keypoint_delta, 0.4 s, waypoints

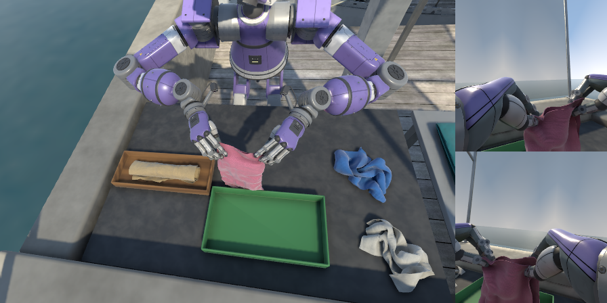R -76 585 359, 54 66 -53, -12 -56 -82, 0, tips 14 40 125, 20 51 126, 4 50 125, -12 47 122. L 31 586 344, -72 62 -32, 12 56 82, 0, tips 14 -39 125, 23 -50 126, 5 -50 126, -13 -47 121. Base. Camera 1647, -9 85 52, 99 11 0

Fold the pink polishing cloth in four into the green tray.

R499522465495497490495496491t504529487i499482492m500492496r500501500 L494521465505500490505499491t505471487i496518492m501508495r500499500 B500500500
